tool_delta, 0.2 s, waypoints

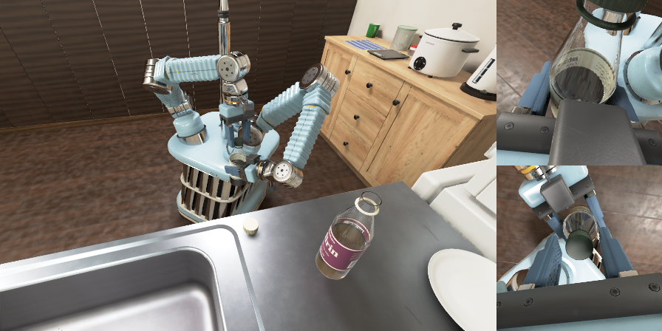R -9 441 617, 9 99 -14, -83 -1 -56, 48. L -20 556 627, -72 37 58, 63 0 78, 61. Camera 1243, 3 66 75, 100 -5 0

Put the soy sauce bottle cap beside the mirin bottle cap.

R501500497500535500500 L500500500500500500493
